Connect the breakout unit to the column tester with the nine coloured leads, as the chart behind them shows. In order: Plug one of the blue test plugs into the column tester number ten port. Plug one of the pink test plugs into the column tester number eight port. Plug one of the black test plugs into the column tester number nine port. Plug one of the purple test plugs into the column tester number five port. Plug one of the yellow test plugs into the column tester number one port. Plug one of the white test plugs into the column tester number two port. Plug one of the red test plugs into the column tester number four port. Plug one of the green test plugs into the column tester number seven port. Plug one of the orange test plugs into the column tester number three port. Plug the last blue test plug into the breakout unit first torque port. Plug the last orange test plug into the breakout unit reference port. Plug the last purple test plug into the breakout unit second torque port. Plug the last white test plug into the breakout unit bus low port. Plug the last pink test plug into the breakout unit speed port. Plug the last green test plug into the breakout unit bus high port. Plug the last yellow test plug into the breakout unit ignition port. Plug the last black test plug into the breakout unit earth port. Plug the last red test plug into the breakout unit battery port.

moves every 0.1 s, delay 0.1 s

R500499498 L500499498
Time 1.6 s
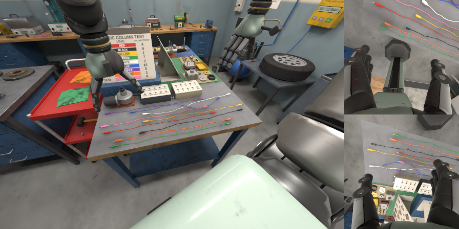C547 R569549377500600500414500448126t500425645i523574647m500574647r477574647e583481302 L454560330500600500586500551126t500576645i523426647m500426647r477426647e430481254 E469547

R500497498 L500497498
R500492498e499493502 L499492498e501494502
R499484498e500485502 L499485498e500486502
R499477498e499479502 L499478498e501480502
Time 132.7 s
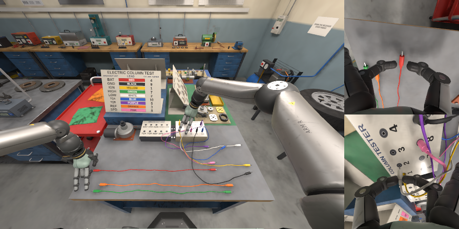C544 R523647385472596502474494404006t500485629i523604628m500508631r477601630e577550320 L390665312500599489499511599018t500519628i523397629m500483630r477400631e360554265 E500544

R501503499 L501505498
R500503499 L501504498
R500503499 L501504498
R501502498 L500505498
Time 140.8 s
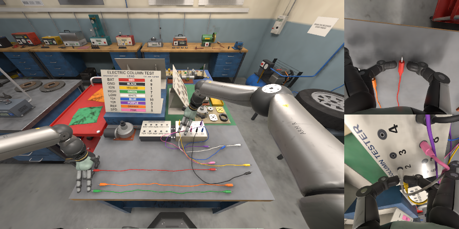C544 R522651385473596502473495404006t500487629i523597634m500510630r477603629e575553321 L389671312500599490499510599018t500519629i523397629m500483630r477400631e360557267 E500544

R501510498 Lt500501500
R501512498
R501513497
R501497499 L501499500
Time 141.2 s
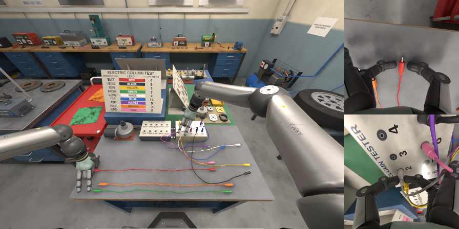C544 R522653386473596502473495404006t500487628i523597634m500511630r477603629e574554322 L390671313500599490499510599019t500519629i523397629m500483630r477400631e360557267 E500544

hold
R500497499 Lt500500501
hold
hold
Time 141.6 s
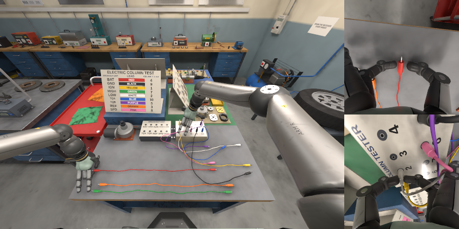C544 R522652385473596502473494404006t500487629i523598634m500511631r477603629e574553321 L389671312500599489499511599018t500519629i523397629m500483630r477400631e360557266 E500544

hold
R501502497
R501507497 Lt500499500
R501510497
R501512497
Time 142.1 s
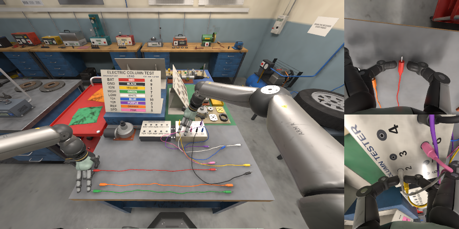C544 R522653386473596502473495404006t500487628i523598634m500511630r477603629e575554321 L389671312500599489499511599018t500519629i523397629m500483630r477400631e360557266 E500544

R501507497
R501500497
R501499497
Lt500501500
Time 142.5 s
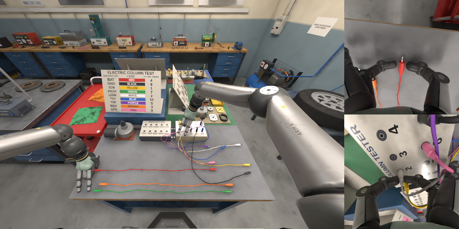C544 R522653386473596502473495404006t500487628i523598634m500511630r477603629e575554322 L389671312500599489499511599017t500518629i523397629m500483630r477400631e360557267 E500544

hold
hold
Rt500503499i500504496m500487493 Lt500499500m500501500r500497498
Rt500495500m500506500 L501499499500501500500t500495500m500505500
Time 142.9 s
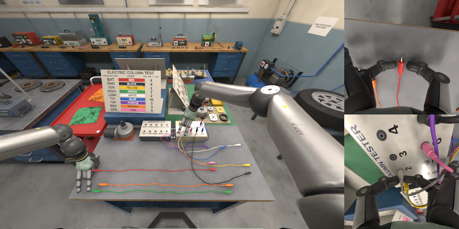C544 R522653385473596502473495404006t500487629i523598634m500510630r477603629e575554321 L389671312500599489499511599018t500518629i523397629m500483630r477400631e360557266 E500544

R501500498500501501500t500491500m500511500
Rt500491500m500513500 Lt500496500m500505500
R501499498500500500500m500507500 Lt500496500m500505500
R500496498t500498500m500501500 Lt500499500m500500501
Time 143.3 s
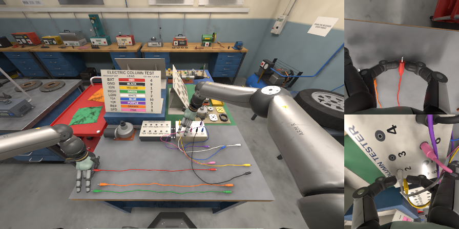C544 R522653385473596502472494404021t500480629i523598634m500519630r477603629e576554321 L390671312500599489500511599009t500514629i523397629m500488631r477398629e360557266 E500544

R495495500t500501500 Lt500496496i500503502m500510494r500502502
R489494502m500498500 L501498499t500489492i500506505m500520486r500506505
R488486499501498501500 L500493499500500499500t500485488i500506505m500526479
R491475493502496503500 L500484499499500498500i500506505m500524481r500506505
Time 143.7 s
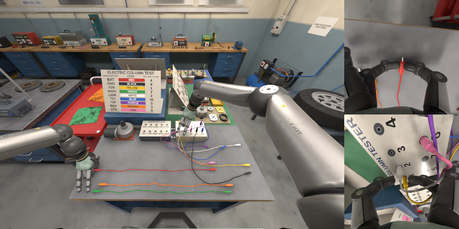C544 R520651386473596502473494404024t500478628i523597634m500520630r477603629e573553321 L389671312500599489500511599005t500513628i523400631m500490630r477399631e360557266 E500544

R495462486503494505500i500504496 L502469499497501497500t500483489i500506505m500526480r500506505
R498456479504491507500 L507458499496502496500i500507505m500526481r500507505
R499461473506488509500 L517455501494503494500i500507504r500507505
R499473469507487510500 L528461504493504492500t500484489i500507504m500526480r500505504
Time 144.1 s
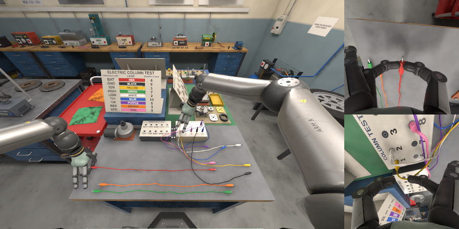C544 R516637381466594504482497402023t500479629i523597634m500519630r477603629e583546318 L391659312505599486502514599005t500512628i523407637m500490630r477407637e360554263 E500544

R499482467507486511500i500504497 L541473508492504491500i500507504m500526479r500506503e513487531
R500486468506485511500e535499483 L548484509491503491500i500507504r500502501e518486539
R500487467506485511500 L551489509491503491500i500507504r500499499e520490540
R499487466507485511500i500504496 L552491508492504490500i500506503r500495497e521496537
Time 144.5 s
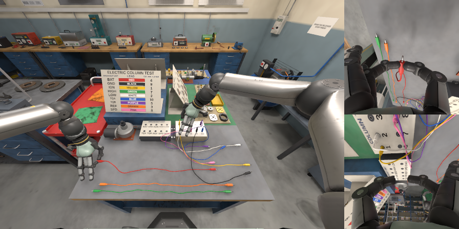C544 R515627368451587505502507400023t500479629i523598633m500519630r477603629e601544311 L406647315516595475509524597005t500512628i523416642m500490630r477416643e363549274 E500544

R499487466507486511500 L552491507492504490500e524494537
R499487466507486511500i500504497 L552490507492503491500e527493537
R499487467506485511500i500502498 L552490508492503491500
R499487467506485511500i500503497 L551491508492503490500
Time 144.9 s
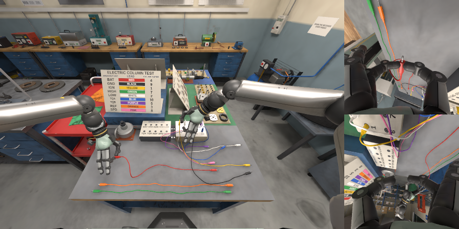C544 R514622353438578502521519404022t500479629i523600632m500519630r477603629e614545302 L429643319527589462518534592005t500512628i523421645m500490630r477412641e373546289 E500544

R499487467507485511500 L552491509492504490500
R499488467507485511500 L552492509492504491500
R499487467507486510500 L552492508493503491500
R498487467507486510500 L552491508493503490500
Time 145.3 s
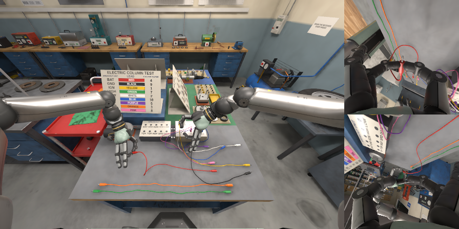C544 R513616340426567495537533413022t500479629i523602629m500519630r477603629e623548294 L451639323536579450528542587004t500512628i523422645m500490630r477411640e386549302 E500544

R497490470506486510500 L551491508492503490500
R496495474505487510500 L552491508492503490500
R493505485504491507500 L551492508492503491500
R491514496503494504500 L549492508493503491500
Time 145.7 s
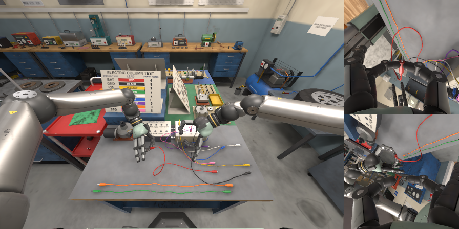C544 R511612327419557486547548426022t500479629i523602629m500519630r477603629e628551289 L474635327544567440538547580004t500512628i523422645m500490630r477411640e403553313 E500544

R490518503501497502500e488506513 L548492508493503491500
R492517506 L543493507494503492500
R493515506 L531495504496502494500
R493516506 L521496501497501496500
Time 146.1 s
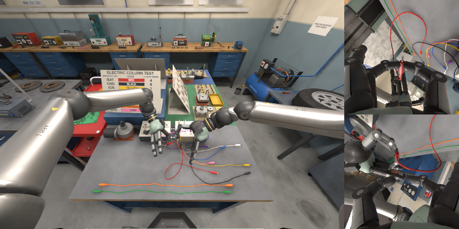C544 R507619327418554482549551429022t500479629i523603629m500519630r477603629e624554292 L494632331548554431547550573004t500512628i523422645m500490630r477411640e423556320 E500544

R492515506 L508497499
R492515506 L501498498500499499500
R493514506 L498499499500499499500
R494511504
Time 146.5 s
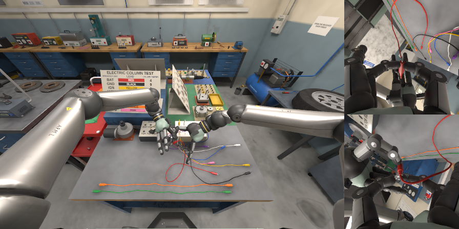C544 R505626331418554482549551429022t500479629i523603629m500519630r477603629e620557296 L500631332550551429550550571004t500512628i523422645m500490630r477411640e429557321 E500544

R496506502
hold
hold
L499499497
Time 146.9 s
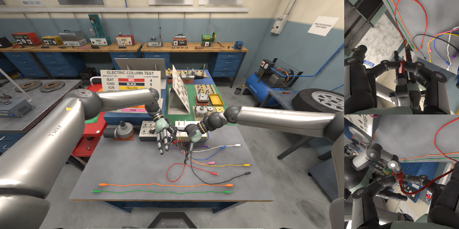C544 R503629332418554483549551429022t500479629i523603629m500519630r477603629e618559298 L500631332550550429550550571004t500512628i523422645m500490630r477411640e429557321 E500544

hold
hold
L498500498
R498499499 L497500497
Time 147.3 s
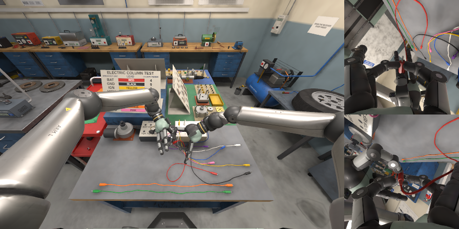C544 R503629332418554483549551429022t500479629i523603629m500519630r477603629e618559298 L500631332550550429550550571004t500512628i523422645m500490630r477411640e429557321 E500544

hold
R498499499
hold
hold
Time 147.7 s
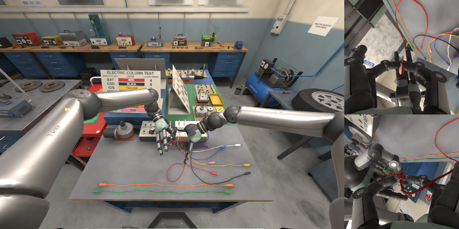C544 R503629332418554483549551429022t500479629i523603629m500519630r477603629e618559298 L500631332550550429550550571004t500512628i523422645m500490630r477411640e429557321 E500544

R499500498t500502500m500499500
R499501497t500505500m500496500
R499501497
Rt500504500m500496500
Rt500503500m500496500
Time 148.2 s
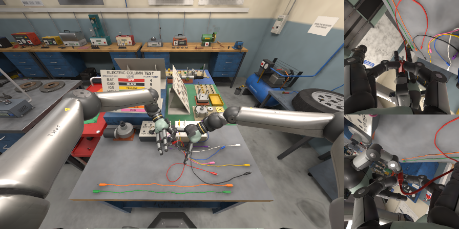C544 R503630332418554483549551429017t500482629i523603629m500516630r477603629e618559298 L500631332550550429550550571004t500512628i523422645m500490630r477411640e429557321 E500544

Rt500498500m500496500
Rm500496501
Rm500496501 L499499498
Rm500495500
Rm500494500
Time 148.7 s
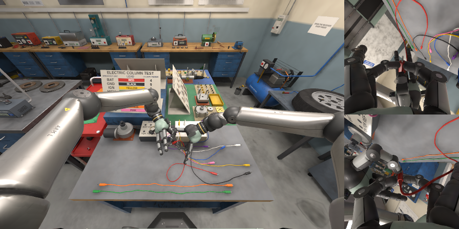C544 R503630332418554483549551429012t500482629i523603629m500511631r477603629e618559298 L500631332550550429550550571004t500512628i523422645m500490630r477411640e429557321 E500544

Rt500502500m500498499r500500501
Rt500508497i500498502m500491494r500497503
Rt500514493i500494505m500482487r500494505
Rt500518490m500476481r500492507
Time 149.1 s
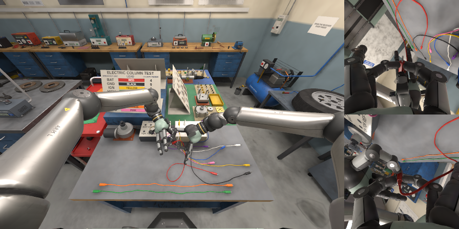C544 R503630331418554483549551429008t500483629i523602629m500508631r477603629e618559298 L500631332550550430550550571004t500512628i523422645m500490630r477411640e428557321 E500544

Rt500517490i500494505m500475481r500493506
Ri500494505m500474480r500495504
Rt500517489i500493505m500473479r500495503
Rt500518488i500493505m500473478r500496503
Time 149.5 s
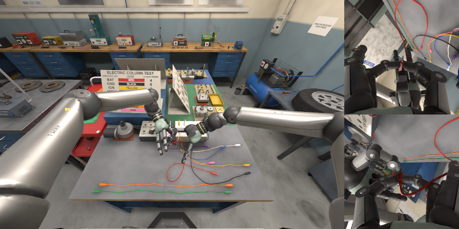C544 R503630332418554483549551429006t500485629i523595635m500509631r477593637e618559298 L500631332550550429550550571004t500512628i523422645m500490630r477411640e429557321 E500544

Ri500508493m500472478r500507494
Ri500512490r500510492
Ri500512490r500506495
Rr500506495
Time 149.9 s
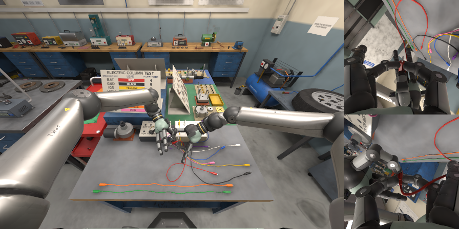C544 R503630332418554483549551429006t500485629i523597633m500509631r477594636e618559298 L500632332550550429550550571004t500512628i523422645m500490630r477411640e429557321 E500544

Rm500472477r500506495
Rr500506495
Rr500506495
hold
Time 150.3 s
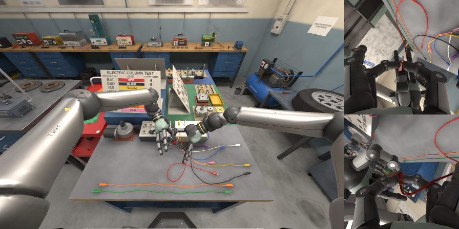C544 R503630332418554482549551429006t500485629i523603628m500509631r477598634e618559298 L500632332550550429550550571004t500512628i523422645m500490630r477411640e429557321 E500544

hold
hold
Lt500492495m500515490
L500499498500501499500t500500501m500501500
Lt500501500m500500501
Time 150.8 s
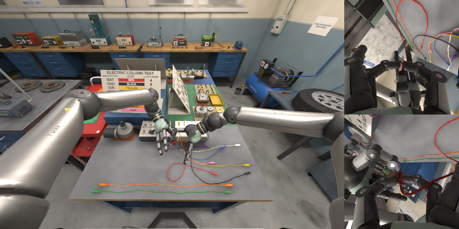C544 R503630332418554482549551429006t500485629i523604628m500509631r477602629e618559298 L500631332550550429550550571004t500512628i523422645m500490630r477411640e429557321 E500544

Lm500499500
L499500497t500501499
L498500497t500501499m500499499
L493501500t500505500i500498499m500495500r500499499
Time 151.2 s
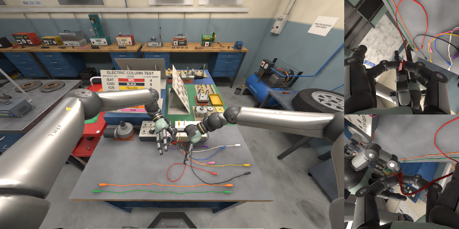C544 R503630331418554483549551429006t500485629i523604628m500509631r477602629e618559298 L500631332550550429551550570008t500514628i523422645m500489631r477411640e429557321 E500544

L486504503501499501500t500507501i500488493m500493500r500493495
R502499502499502499500 L473506503502499502500t500505501i500486492m500495500r500491493
R505499507498504497500 L461508500503499504500t500502501i500486492m500498500r500492494
R510499514496508494500 L455507489506497506500i500489492r500496497
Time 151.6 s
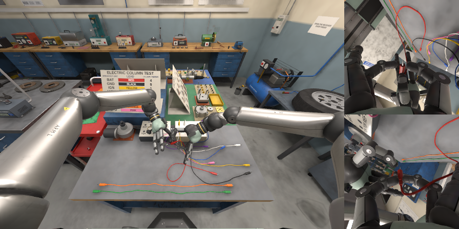C544 R503630332418555483548550428006t500485629i523604628m500509631r477602629e618559298 L493633333549552430550549571018t500519629i523413640m500483631r477408638e426556321 E500544

R514499520495511491500 L453505477508496509500t500499500i500490492r500496497
R516499522494513490500 L453504471509496511500r500496497e438493475
R518499524493514489500 L454504470510496511500i500495496r500496496
R519500525493514489500 L456504471510496511500r500496496
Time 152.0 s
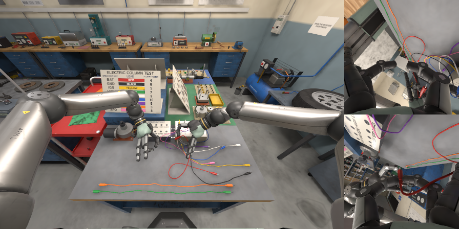C544 R509630340423563491542540418006t500485629i523604628m500509632r477602629e619556298 L474637326546565439540547579019t500519629i523400631m500483631r477403634e402554312 E500544

R520500527493515489500e493487508 L455505471509496512500
R519500526493515489500 L455505472509496512500r500494495
R519499526493514489500 L455504472509497511500
R518499526493514489500 L455504471509497511500
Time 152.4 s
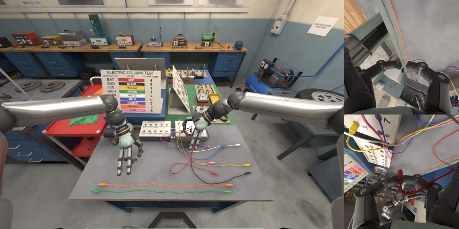C544 R518630352433574499528524407006t500485629i523604628m500509632r477602629e617551300 L454639314537580452527540587018t500519629i523398629m500483631r477403634e381550298 E500544

R518499525494514489500 L456505471509496511500
R518499526494514489500 L455505471509496511500e472496459
R519500526493514489500 L455505471509496511500
R519500526493514489500 L456505472509496512500
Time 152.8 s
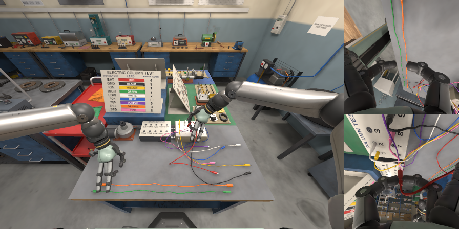C544 R527631365446584503510511401006t500485629i523604628m500509632r477602629e612547304 L434642302525591466516531594018t500519629i523398629m500483631r477398629e366549279 E500544

R520500526493515489500 L455506471509496512500
R518500525493515489500 L457508473509496511500
R518501525493514489500 L457511474509496511500
R516508523494512490500 L462518479508496510500
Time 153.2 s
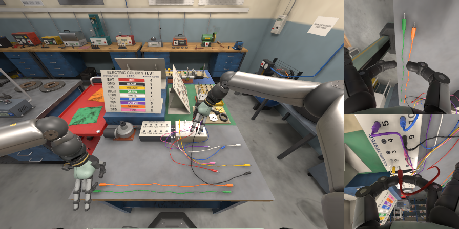C544 R535631376460592504489499401006t500485629i523604628m500509632r477602629e602543311 L414645291511597480506520598018t500519629i523398629m500483631r477398629e357552257 E500544

R514516519496510492500 L470526486506497509500
R509525511498507495500 L484533497504498505500
R505529505499503498500 L496535506
R503527501 L501529507500500501500
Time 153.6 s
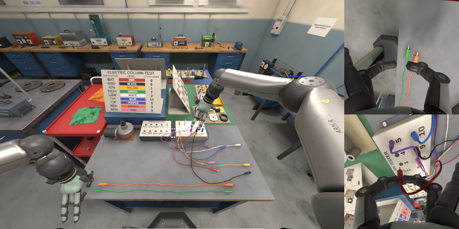C544 R541638385472596502475494403006t500485629i523604628m500509632r477603629e591545317 L402656285501599489500511599018t500519629i523398629m500483631r477397629e355556245 E500544

R501519500 L501518504
R501510498 L501508501
L501501498501500500500
L501499498
